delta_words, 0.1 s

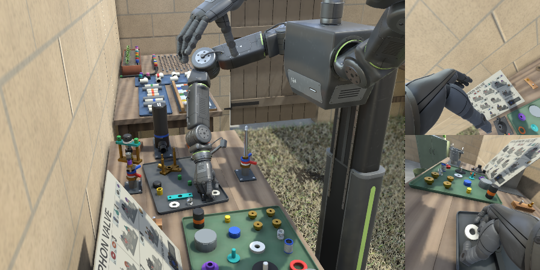R 25 669 1027, 37 93 -8, -23 1 -97, 28, tips 13 12 91, 13 67 91, 5 37 62, -9 34 55, -18 33 50. L 9 139 683, 0 100 0, 96 0 28, 81, tips 13 10 103, 18 -89 104, 3 -90 105, -11 -90 102, -24 -88 86. Base. Camera 1522, -1 40 91, 100 3 0

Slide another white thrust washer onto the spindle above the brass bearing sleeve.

R down 1 tipaway 0 close 5t500504500i500496500m500500499l500501501 L left 1 B500500500
